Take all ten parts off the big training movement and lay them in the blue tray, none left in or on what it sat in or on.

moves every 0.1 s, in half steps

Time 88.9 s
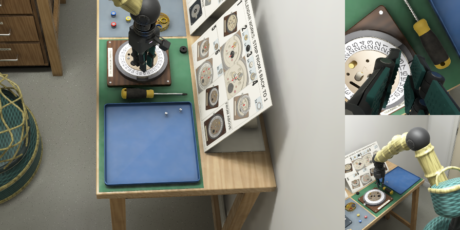C558 R492821495500600499425500433017e400688503

R439514588503520501500
R447520578501518502500
R462526557501516502500
R478528532503514501500
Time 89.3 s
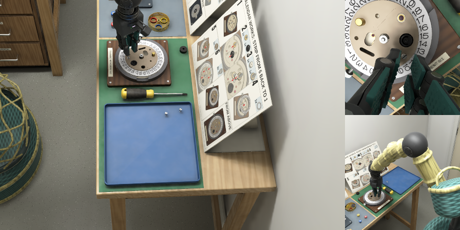C558 R481824510500600500418500443017e392687517

R490520512
R497506503
hold
hold
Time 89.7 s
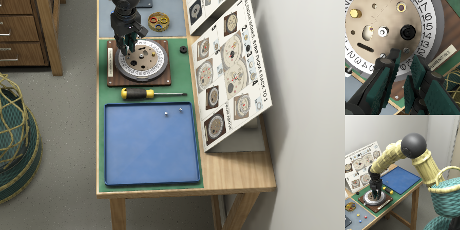C558 R479828513499600501415500447017e393688518

R502512499
R501526497
R500530500
R500526500
